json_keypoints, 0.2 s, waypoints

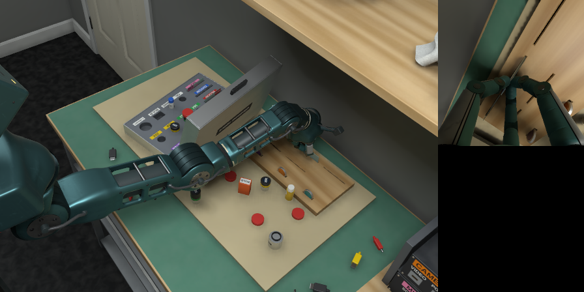R 800 -6 912, 26 3 -97, -96 -11 -26, 0, tips 0 -10 153, 6 4 152, -6 4 152. Base. Camera 92 -593 1900, 38 55 -75, 83 -55 1
{"arm": {"points": [769.2, -9.8, 1027.8, 810.1, -5.2, 914.6, 790.9, -7.5, 909.3], "thumb": [0.0, -10.3, 152.6], "index": [6.2, 3.6, 152.2], "middle": [-6.3, 3.6, 151.8]}, "base": [0.0, 0.0, 0.000]}

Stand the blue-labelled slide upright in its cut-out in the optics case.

{"arm": {"points": [770.5, -9.4, 1037.3, 812.5, -4.8, 924.5, 792.8, -7.1, 918.9], "thumb": [0.0, -0.9, 147.9], "index": [-6.3, -3.1, 144.5], "middle": [4.4, -2.4, 145.0]}}
